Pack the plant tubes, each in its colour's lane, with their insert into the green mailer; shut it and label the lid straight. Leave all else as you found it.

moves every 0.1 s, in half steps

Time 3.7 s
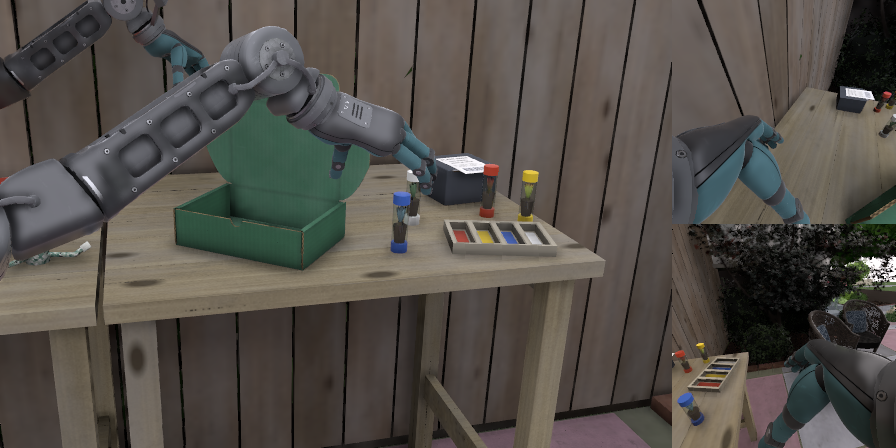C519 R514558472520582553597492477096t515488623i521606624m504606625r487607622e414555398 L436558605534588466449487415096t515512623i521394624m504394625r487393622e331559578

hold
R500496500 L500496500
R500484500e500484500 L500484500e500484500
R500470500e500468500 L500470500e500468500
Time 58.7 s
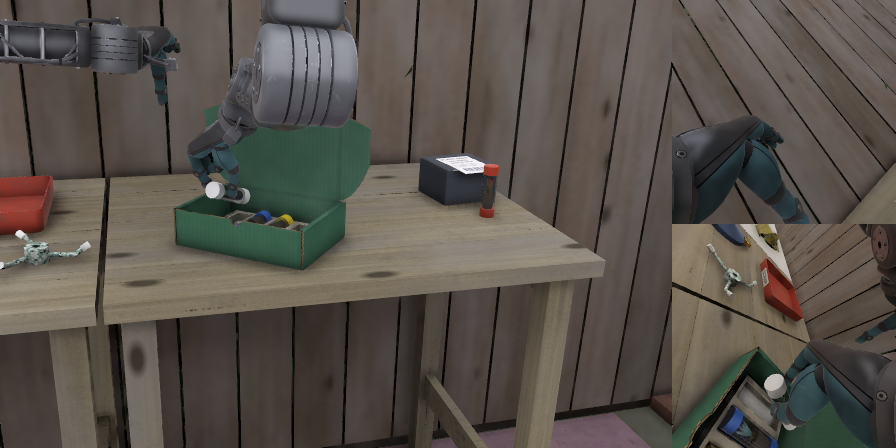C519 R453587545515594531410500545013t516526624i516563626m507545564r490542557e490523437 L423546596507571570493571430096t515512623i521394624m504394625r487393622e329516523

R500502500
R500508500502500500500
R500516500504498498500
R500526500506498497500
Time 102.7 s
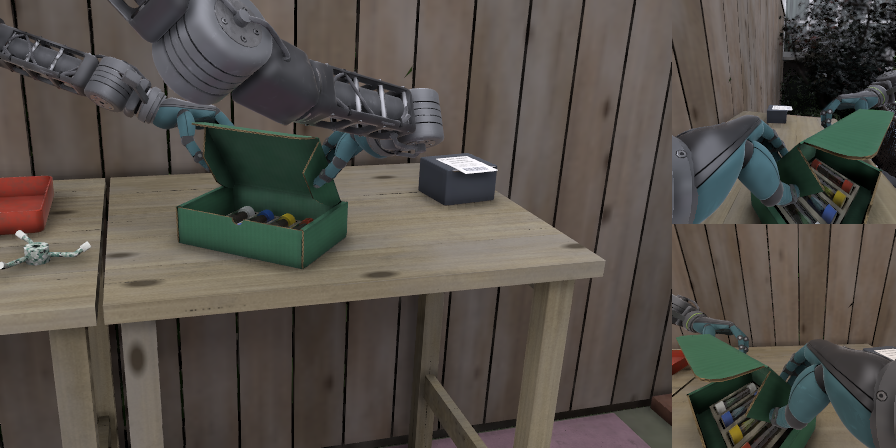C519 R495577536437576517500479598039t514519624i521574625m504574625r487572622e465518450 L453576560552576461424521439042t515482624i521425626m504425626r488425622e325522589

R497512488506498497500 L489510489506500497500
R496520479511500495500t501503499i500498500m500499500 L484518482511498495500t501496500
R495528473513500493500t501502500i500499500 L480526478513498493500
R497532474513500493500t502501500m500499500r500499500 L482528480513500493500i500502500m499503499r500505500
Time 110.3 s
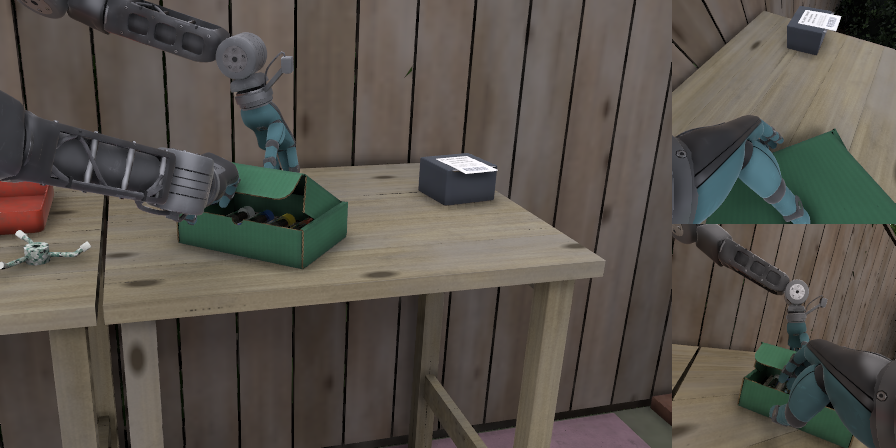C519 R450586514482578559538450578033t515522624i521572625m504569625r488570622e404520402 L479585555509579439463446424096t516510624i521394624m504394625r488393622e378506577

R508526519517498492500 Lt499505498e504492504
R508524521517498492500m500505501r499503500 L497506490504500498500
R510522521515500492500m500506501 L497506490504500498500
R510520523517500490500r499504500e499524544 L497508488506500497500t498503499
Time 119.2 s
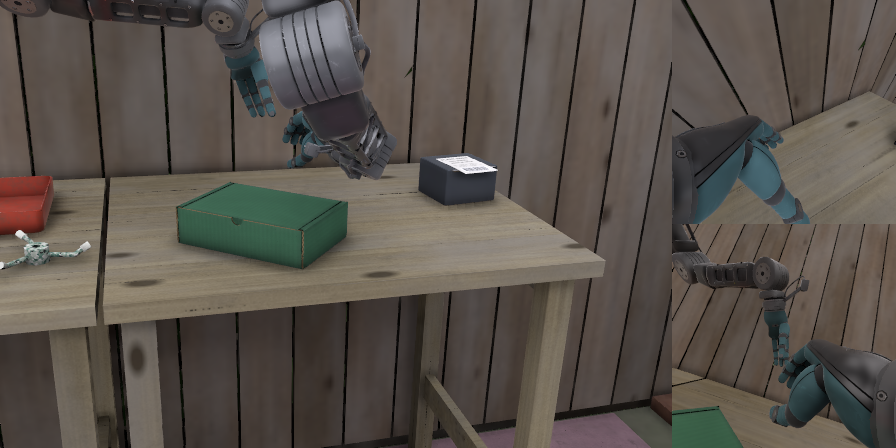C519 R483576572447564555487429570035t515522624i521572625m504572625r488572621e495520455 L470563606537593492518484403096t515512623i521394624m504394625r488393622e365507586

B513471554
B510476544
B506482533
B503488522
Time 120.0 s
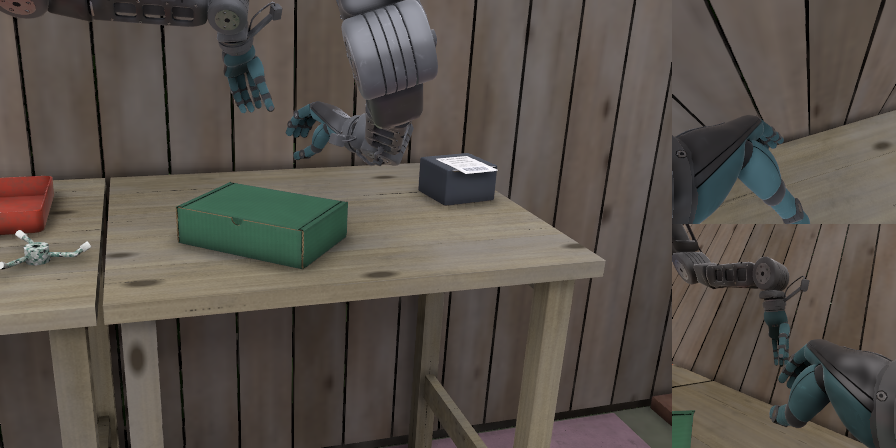C519 R484576584439564546477429567035t515522624i521572625m504572625r488572621e515520471 L466563616537593497533484407096t515512623i521394624m504394625r488393622e366507581

hold
hold
R496498504496502496500t500502500i500499500r500498500
R491496507493504491500t501509498i500495499m500498499
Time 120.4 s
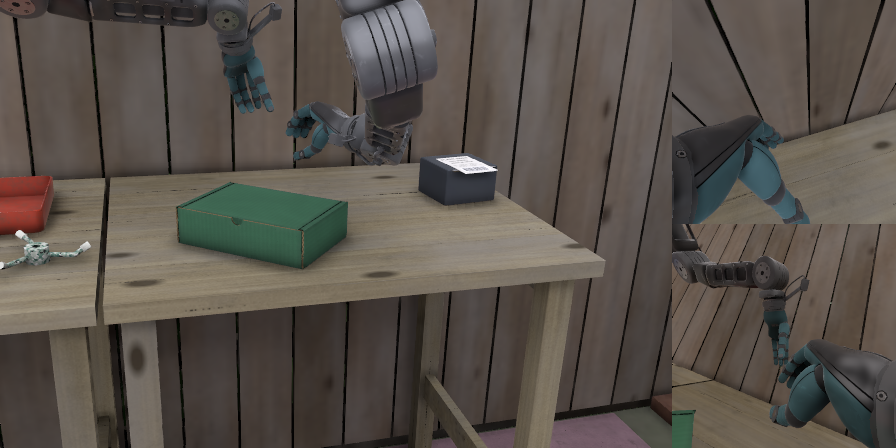C519 R484576584440565546476430568035t515522624i521572625m504572625r488572621e515520470 L466563615537593497533484407096t515512623i521394624m504394625r488393622e366507581

R487494511488506483500t500504499i500498500m500499500r500498500
R483494512483508476500t501512498i500494499m500496500
R487492513479512472500t499500500i499500500m500500501
R491492509479512472500t500508498i500495499m500498499
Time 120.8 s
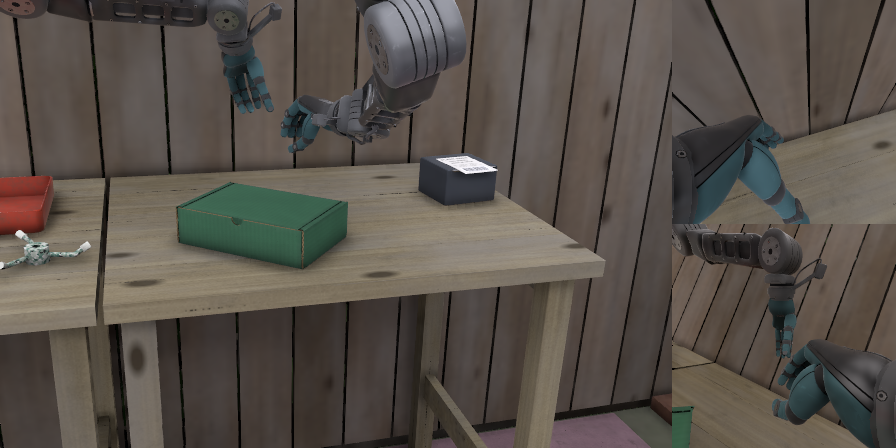C519 R481576586454579541470443577021t516531623i521567625m504569625r488570621e524515470 L466564615537593497533484407096t515512623i521394624m504394625r488393622e366507581

R500494504484510476500t499493501i500503501m500501500
R502494502492508485500m500499500
R502496500495508489500m500500501
R506500497493506489500i500501500e597434603
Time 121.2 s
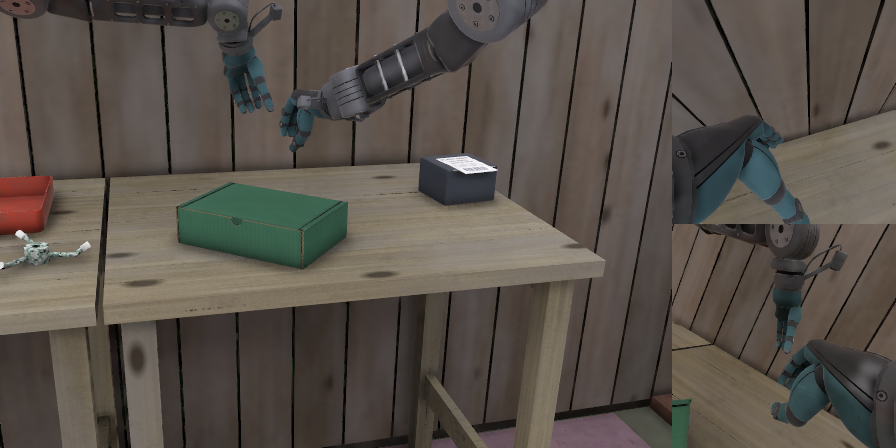C519 R481575587466587536468453582027t515526624i521569625m504569625r488570621e551501485 L466563615537593498533484407096t515512623i521394624m504394625r488393622e366507581

R519502494491508487500e573438590
R542508482490510481500e555436566
R566512471488512479500e542434539
R588516465492512481500e534430518
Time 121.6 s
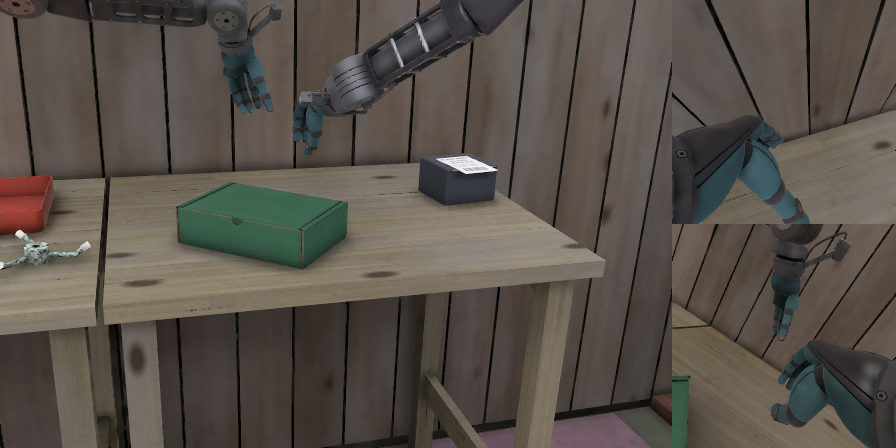C519 R488576584479592533469462587029t515525624i521569625m504569625r488570621e564488500 L466564615537593498533484407096t515512623i521394624m504394625r488393622e366507581

R600516465498512486500
R608516468505508490500e527426531
R610516472509504495500e526428559
R613512480512502499500e519438562
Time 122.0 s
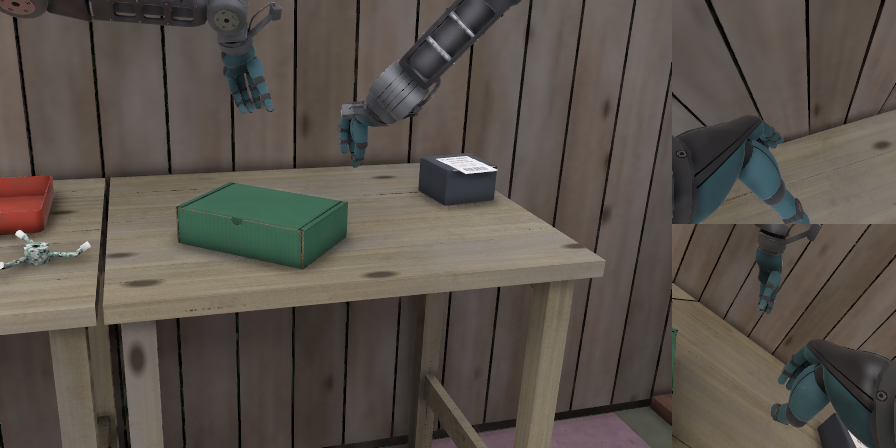C519 R510580577490594534472465589029t515525624i521569625m504569625r488570621e570472507 L466563615537593497533484407096t515512623i521394624m504394625r488393622e366507581

R614510484514500502500e511458543
R614512486516498504500e502478522
R614512492517498506500
R616508505519498508500
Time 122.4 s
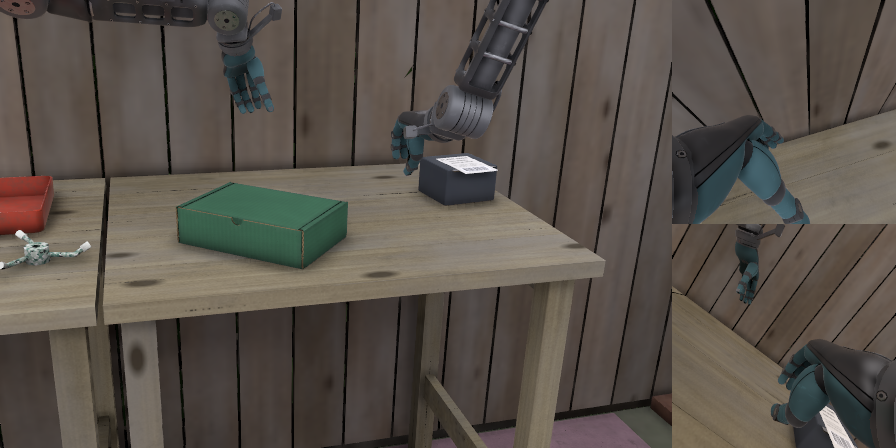C519 R534582574488589544472455585029t515525624i521569625m504569625r488570621e571467513 L466564615537593497533484407096t515512623i521394624m504394625r488393622e366507581

R616508505519496508500
R616506511521494508500
R615504517521494508500
R610504520521494508500
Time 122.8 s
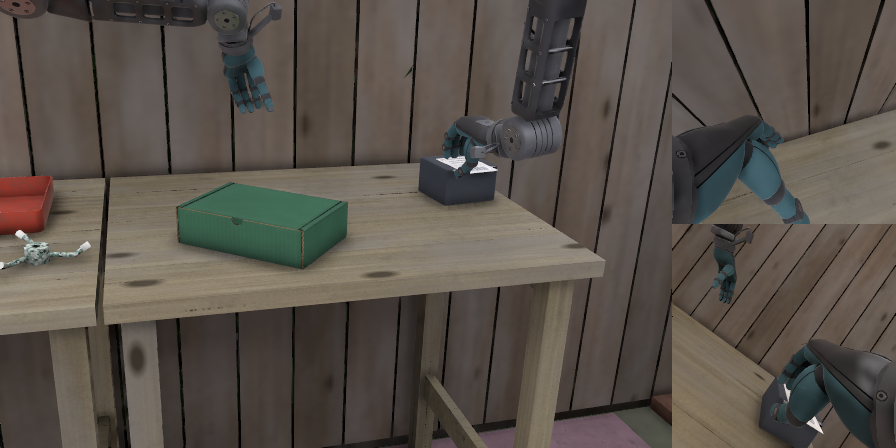C519 R558583577480581556472441576029t515525624i521569625m504569625r488570621e569476507 L466563615537593497533484407096t515512623i521394624m504394625r488393622e366507581

R598504521519494508500
R573504516515496506500
R549502511510498503500
R526502505
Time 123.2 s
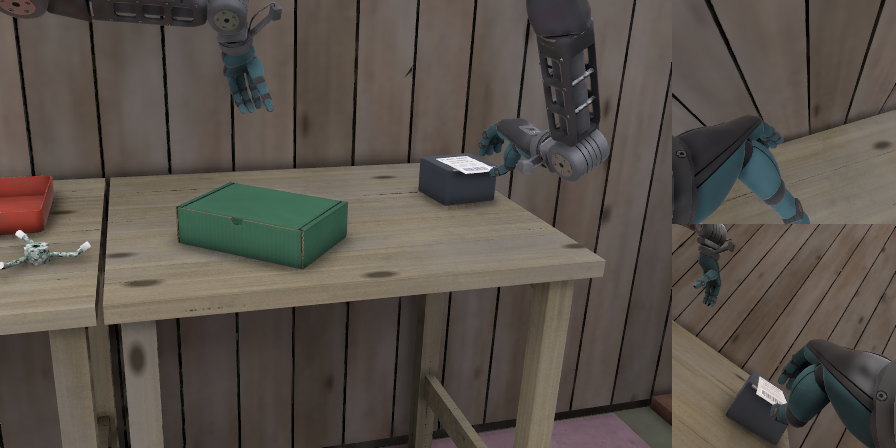C519 R577583582473571565473430566029t515525624i521569625m504569625r488570621e563492507 L466563615537593497533484407096t515512623i521394624m504394625r488393622e366507581

hold
R502500500500500500500
hold
hold
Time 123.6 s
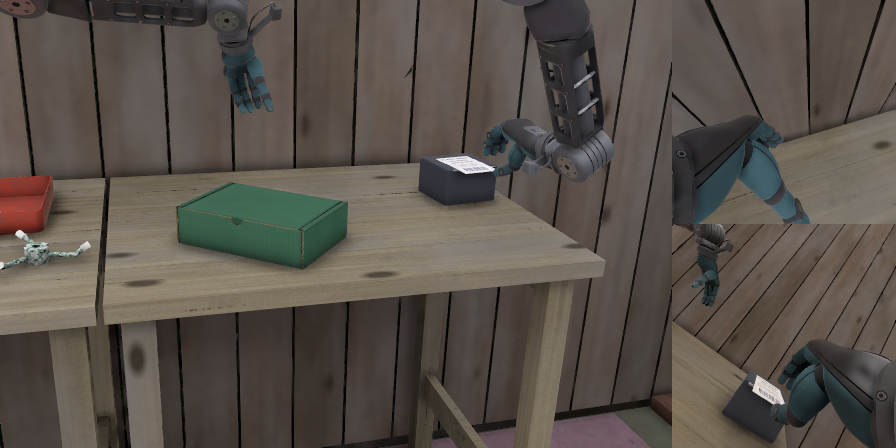C519 R578583582473571565473429565029t515525624i521569625m504569625r488570621e563493507 L466563615537593497533484407096t515512623i521394624m504394625r488393622e366507581

hold
hold
hold
R498500500
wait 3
R499512508t501502500i500498500m500499500r500498500
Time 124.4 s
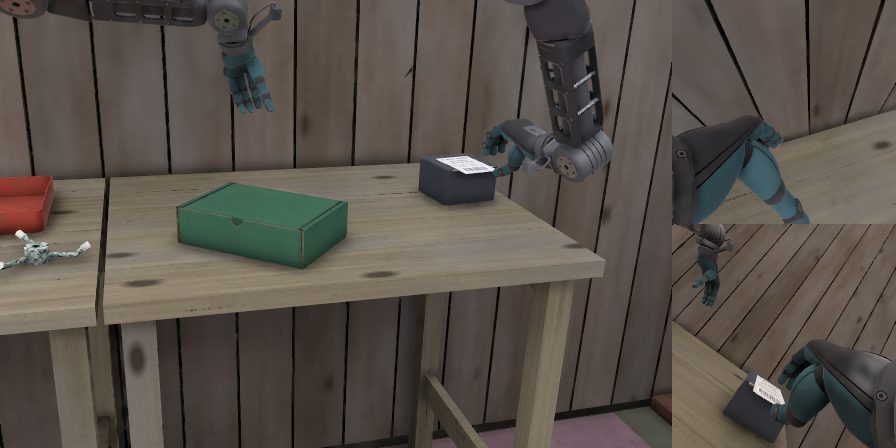C519 R578583582473571565473429566029t515525624i521569625m504569625r488570621e563492507 L466563615537593497533484407096t515512623i521394624m504394625r488393622e366507581

R498524518t501509498i500495499m500497499
R495532528t501504500i500498500m500498500
R492532533t501511498i500494499m500496499
R490522535500502500500t499496501i500502500m500501500
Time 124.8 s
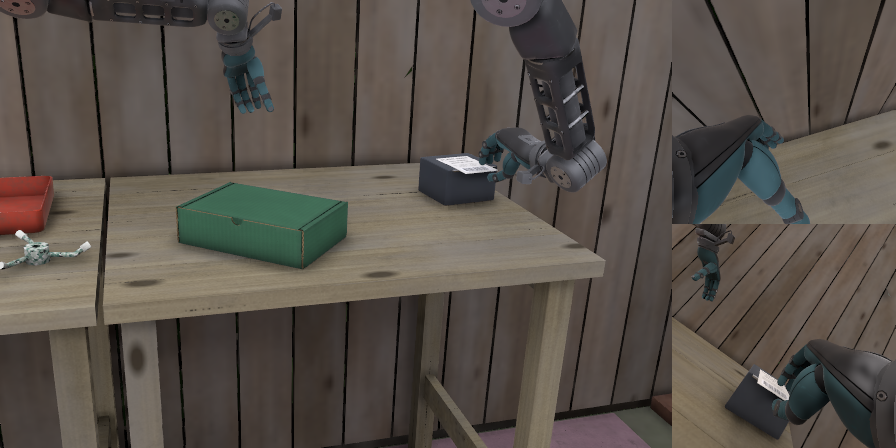C519 R577588587473571565473429565020t516531623i521565625m504566625r488568621e558501511 L466563615537593497533484407096t515512623i521394624m504394625r488393622e366507581

R488512535t499495501i500502500
R491504529i500504501
R491502523
hold
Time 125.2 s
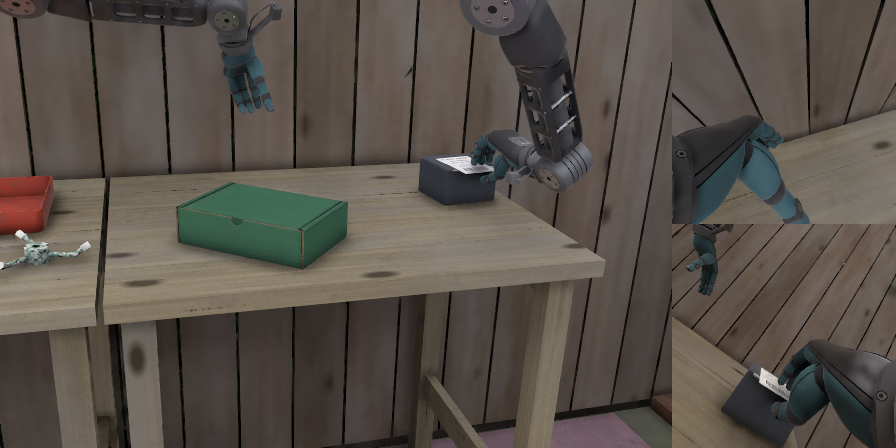C519 R575590594473571565474429566026t515526624i521568625m504568625r488568621e557503514 L466563615537593497533484407096t515512623i521394624m504394625r488393622e366507581

R500500504
hold
R500500500
Rt500505500i500494500m500496500r500495500
